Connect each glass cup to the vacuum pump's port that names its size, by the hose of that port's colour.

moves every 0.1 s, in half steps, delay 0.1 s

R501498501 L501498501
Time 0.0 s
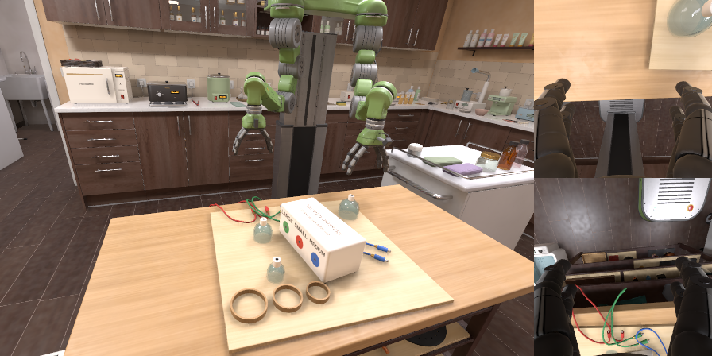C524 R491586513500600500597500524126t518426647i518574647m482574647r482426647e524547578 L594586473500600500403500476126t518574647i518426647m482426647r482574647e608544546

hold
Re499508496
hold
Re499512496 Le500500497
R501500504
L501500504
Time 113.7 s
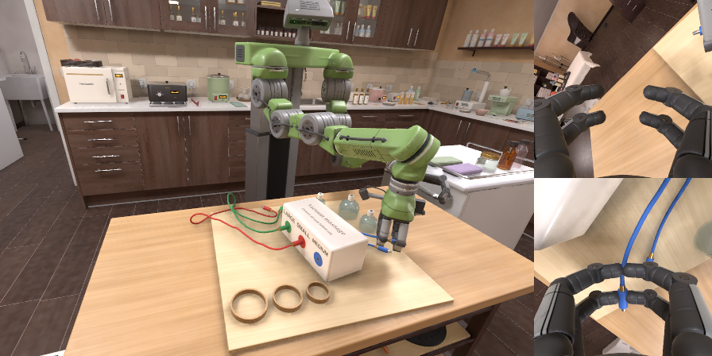C524 R580596385499600498531502595000t519494630i518507630m482510629r482489628e542544455 L616585403532545417428569510047t518532632i518469632m482469632r482531632e589592524

R443402516500482497500 L433510465506524480500i500499500m500499500
R429414513499482496500 L412512454505532473500
R411434511500480497500e450478509 L403514454506534472500
R398450506500480497500e445488506 L403512457505536473500
R392470501500480497500e439490506 L407514461503536475500
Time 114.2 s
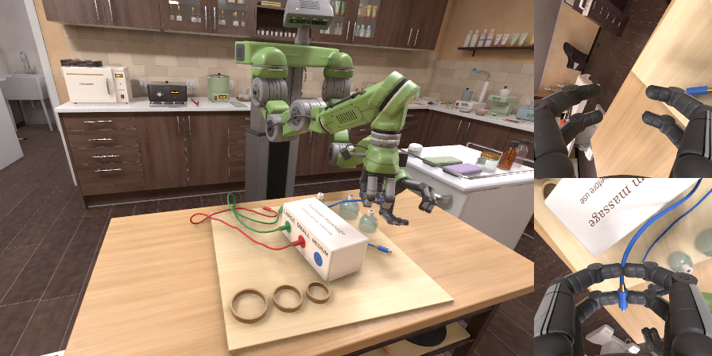C524 R564575388503600496516504599000t519494630i518507630m482510629r482489628e533538458 L597588393521544413446580528050t518533632i518467632m482467632r482532632e584589520

R390484495501480499500e441494502 L414516469503534475500
R390500484501478501500 L420522474505530476500
R395514471500478503500 L428526477503528480500
R402528461500476506500 L452522485500520486500
R410540456501476507500e464522460 L476514495500512492500
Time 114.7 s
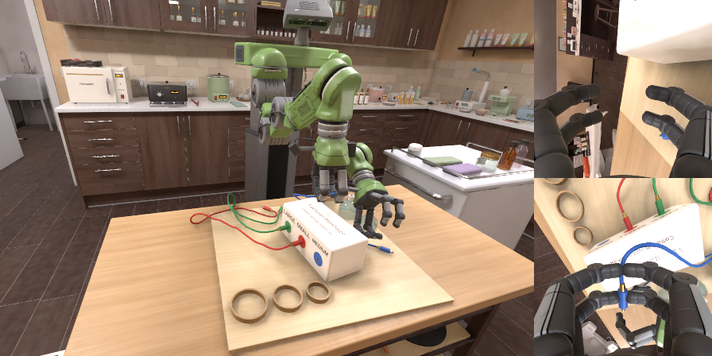C524 R535572384506600496496504600000t519494630i518507630m482510629r482489628e517537457 L574594384505545411476587543050t518533632i518467632m482467632r482532632e578584515

R423552452500476506500e470534454 L493506501
R437566452498474507500e475536457
R466584455498472507500 L501500504
R494594462497474506500
R516592473498476504500
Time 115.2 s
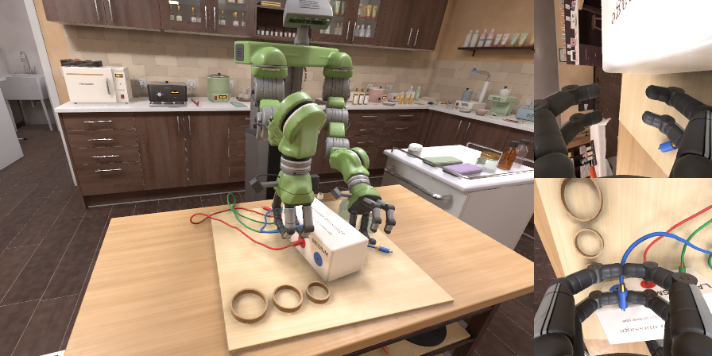C524 R516592369500600499470501595000t519494630i518507630m482510629r482489628e510546445 L570596382502545411482588544050t518533632i518467632m482467632r482532632e577582514

R529578484500478503500
R527550493499486501500
R518526502499492501500
R507508504
hold
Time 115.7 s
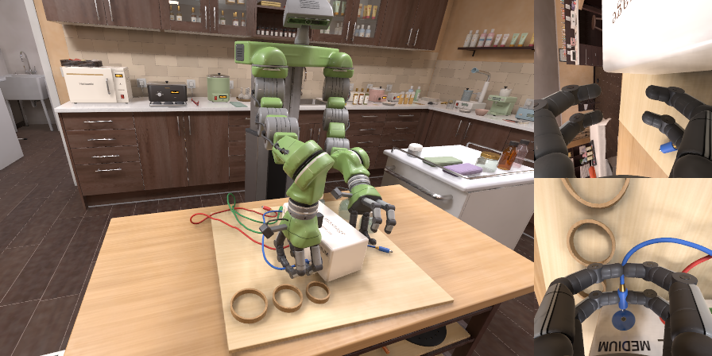C524 R521607365498600500457499590000t519494630i518507630m482510629r482489628e513549443 L570596382502545411482588544050t518533632i518467632m482467632r482532632e577582514

R501498504
hold
R503498506 L500498503
R513498510499500499500 L494498500
R521498513499498499500 L487496498
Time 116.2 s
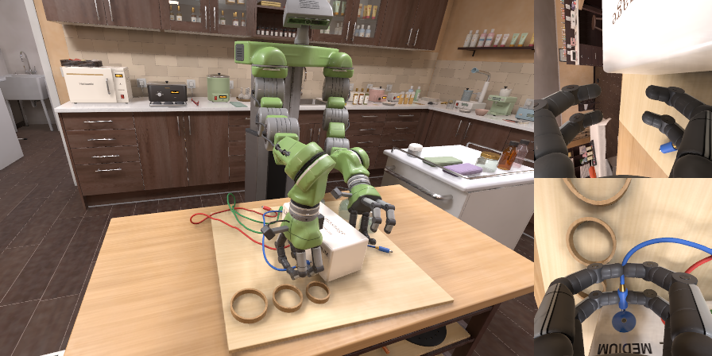C524 R522607366499600499457500590000t519494630i518507630m482510629r482489628e514550443 L570596382502545411482588544050t518533632i518467632m482467632r482532632e577582514

R520498515 L489496500
R515498513 L492496500
R513498510 L494498500
R513496510 L494498500
R518496513 L496498501
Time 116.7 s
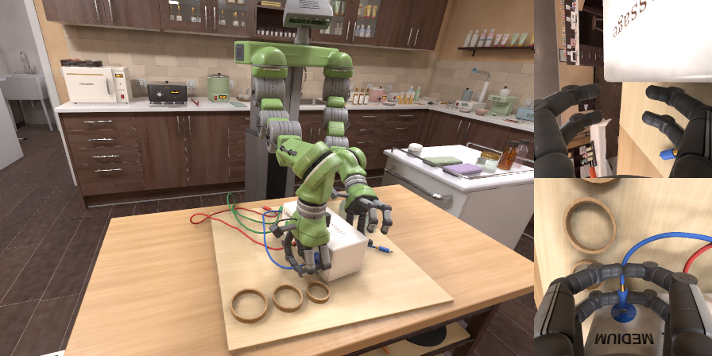C524 R525607367499600499456500590000t519494630i518507630m482510629r482489628e515552445 L568596381502545411482588544050t518533632i518467632m482467632r482532632e576581513

R524498516 L497498503
R528500518 L497498503
R531500518 L494496500
R524500516
Lt501501501
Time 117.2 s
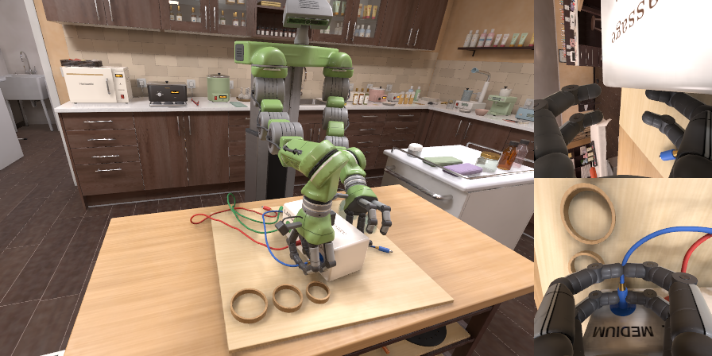C524 R528607369499600498456501590000t519494630i518507630m482509628r482489629e517553446 L568596381502546411483588545049t518532631i518467632m482467632r482532632e576580513

R518500513
hold
L489494500498498504500t501501502
hold
Lt501501503
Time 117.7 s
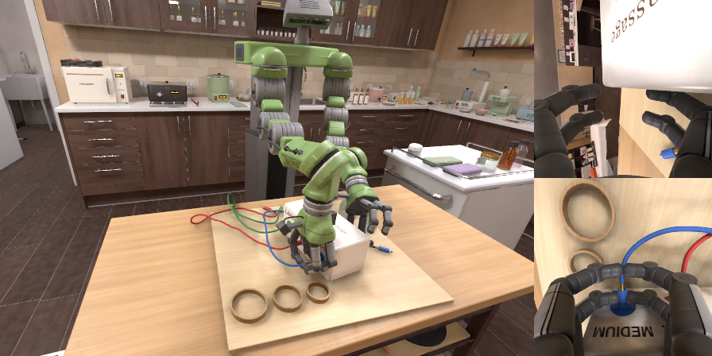C524 R529607369499600499456501590000t519494630i518507630m482510628r482489629e517553446 L568596381502546411483588545050t518533631i518467632m482467632r482532632e576580513

hold
R513500510
R510500507 L489496500
R506500506 L490496501t500501503
R500500503 L494496503
R497500500 L500496506
